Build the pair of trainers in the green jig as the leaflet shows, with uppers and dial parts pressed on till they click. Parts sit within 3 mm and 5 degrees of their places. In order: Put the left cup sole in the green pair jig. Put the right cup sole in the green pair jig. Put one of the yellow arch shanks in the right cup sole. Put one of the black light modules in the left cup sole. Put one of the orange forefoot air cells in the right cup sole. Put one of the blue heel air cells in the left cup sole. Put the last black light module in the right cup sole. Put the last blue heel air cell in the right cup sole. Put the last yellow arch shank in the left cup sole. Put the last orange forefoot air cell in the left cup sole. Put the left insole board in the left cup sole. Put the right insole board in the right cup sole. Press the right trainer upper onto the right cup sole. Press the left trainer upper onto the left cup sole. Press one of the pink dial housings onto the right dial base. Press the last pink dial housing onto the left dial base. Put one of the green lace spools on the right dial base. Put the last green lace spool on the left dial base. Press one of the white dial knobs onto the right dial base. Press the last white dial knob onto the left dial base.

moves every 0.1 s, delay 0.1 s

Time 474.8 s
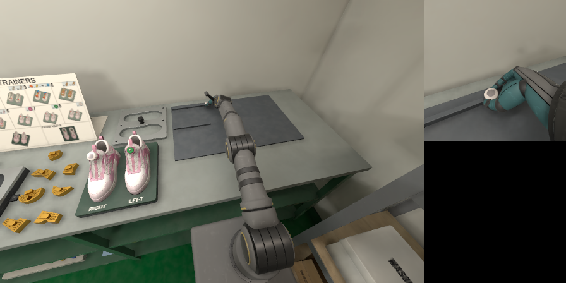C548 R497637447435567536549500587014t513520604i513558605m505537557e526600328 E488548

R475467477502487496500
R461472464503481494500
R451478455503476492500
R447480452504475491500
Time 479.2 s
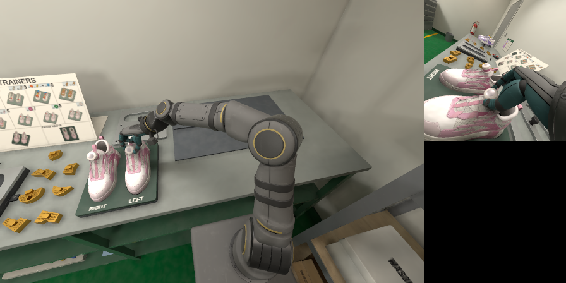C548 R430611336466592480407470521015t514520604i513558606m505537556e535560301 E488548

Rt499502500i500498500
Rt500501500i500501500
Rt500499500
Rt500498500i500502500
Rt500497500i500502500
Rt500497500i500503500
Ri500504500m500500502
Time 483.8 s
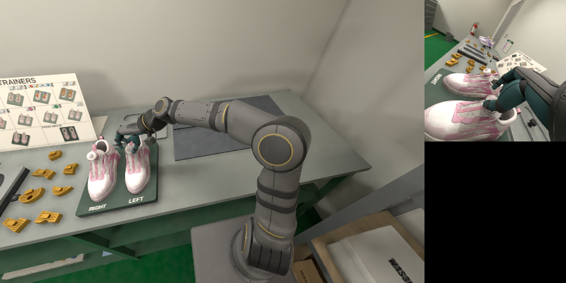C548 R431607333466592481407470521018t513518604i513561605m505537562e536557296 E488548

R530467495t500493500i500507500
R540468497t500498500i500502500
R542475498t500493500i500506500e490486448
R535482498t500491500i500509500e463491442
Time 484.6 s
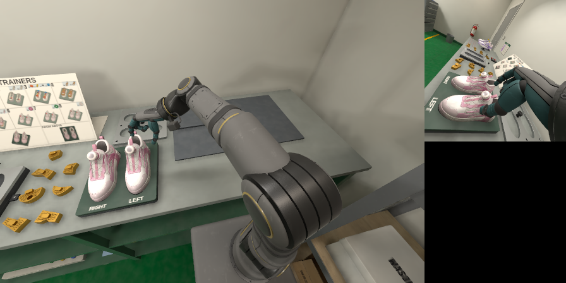C548 R452590331466592482407470521036t512506604i513573606m505537562e525551267 E488548

R530482499i500508500
R515491499
hold
hold
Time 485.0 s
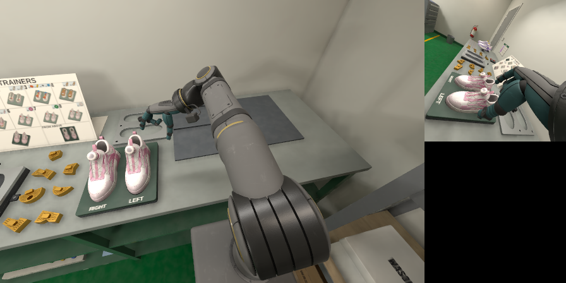C548 R462584331466592482407470521047t512499604i513580606m505537562e521552261 E488548

R501500501
hold
hold
R501500501
R501501502
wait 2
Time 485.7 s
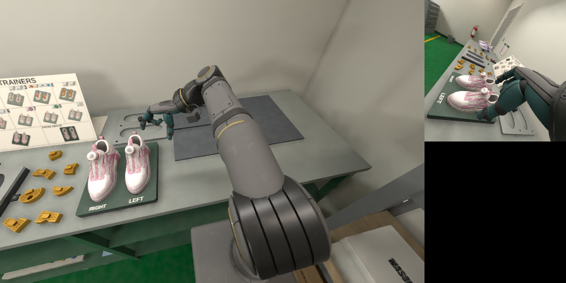C548 R462584331466592481407470521048t512498604i513580606m505537562e521551261 E488548

hold
hold
hold
hold
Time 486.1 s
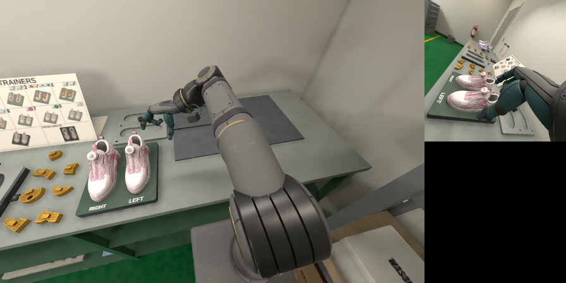C548 R462585331466592481407470521048t512498604i513580606m505537562e521551261 E488548

hold
hold
hold
hold
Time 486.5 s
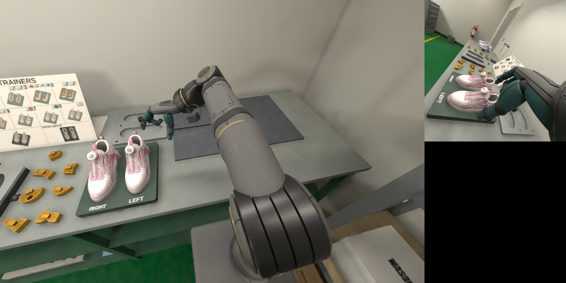C548 R462585331466592481407470521048t512498604i513580606m505537562e521551261 E488548

done
